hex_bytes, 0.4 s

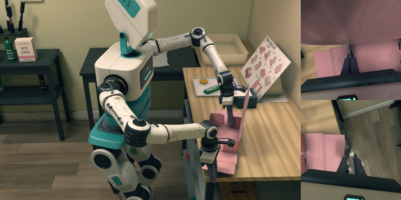R 248 1009 1004, 16 99 -1, -41 6 -91, 23. L 403 995 1382, 19 97 -13, -29 -7 -96, 2. Base. Camera 1031, -1 52 85, 100 3 0

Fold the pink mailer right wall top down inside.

8476055549C17CB7B7C8880280E8048A980C829FF4800800800
